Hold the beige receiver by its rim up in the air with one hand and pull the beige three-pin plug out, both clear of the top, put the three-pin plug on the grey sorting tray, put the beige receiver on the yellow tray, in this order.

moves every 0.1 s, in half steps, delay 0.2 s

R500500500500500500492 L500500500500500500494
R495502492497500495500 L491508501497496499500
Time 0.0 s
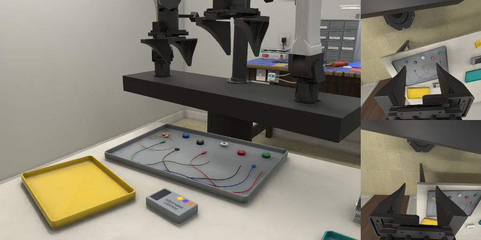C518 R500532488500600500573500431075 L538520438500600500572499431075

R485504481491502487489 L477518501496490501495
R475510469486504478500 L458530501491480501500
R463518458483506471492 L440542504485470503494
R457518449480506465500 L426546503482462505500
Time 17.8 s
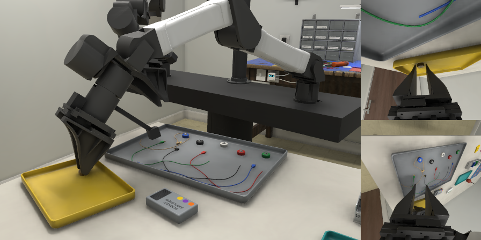C518 R491548437526584453558447438025 L455570388448578467553500415026

L502400513499502503504
L509404513
L514416515498500504500
L528440520
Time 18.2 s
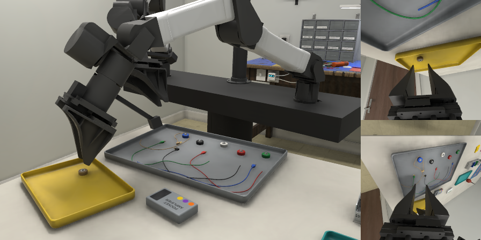C518 R491548437526584453558447438025 L456562389448579468553500415034

L537464524
L541478526
L539482527
L530480521
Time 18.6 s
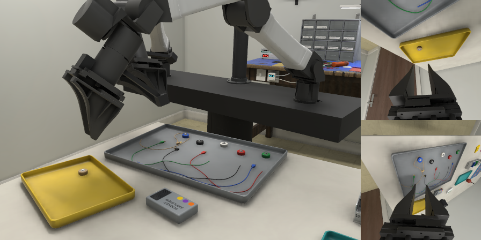C518 R491548437526584453558447438025 L459549391446577466553500415034

L519474514
L507472507
hold
hold
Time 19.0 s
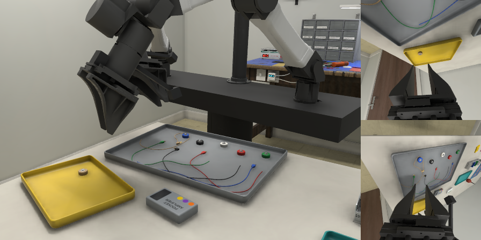C518 R491548437526584453558447438025 L465548394448579468553500415034

hold
hold
hold
hold
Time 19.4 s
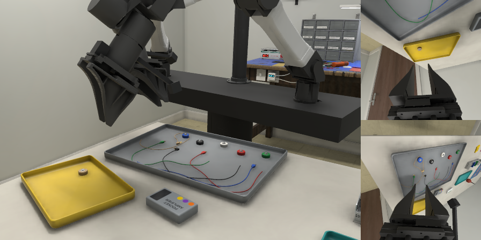C518 R491548437526584453558447438025 L466547395448579468553500415034

hold
hold
hold
hold
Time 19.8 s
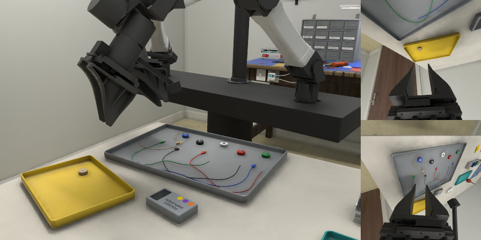C518 R491548437526584453558447438025 L466547395448579468553500415034

hold
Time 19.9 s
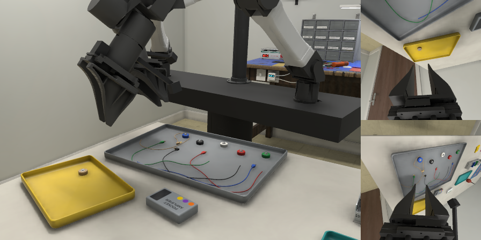C518 R491548437526584453558447438025 L466547395448579468553500415034

hold
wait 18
R498492504
done
